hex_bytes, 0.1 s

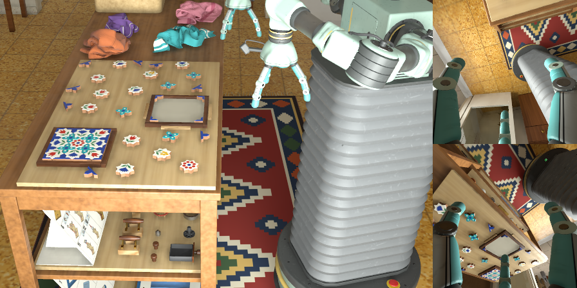R 85 801 2018, -1 99 -13, 33 -12 -94, 142, tips 0 -82 147, 71 41 147, -71 41 147. L 165 708 1358, 0 100 0, -26 0 97, 142, tips 0 82 147, 71 -41 147, -71 -41 147. Base. Camera 1018, 1 54 84, 100 -1 0

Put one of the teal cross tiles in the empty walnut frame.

7977988567E480E7AD000800800800800800800800800800804804801800800800000800800800800800800800800800800800800
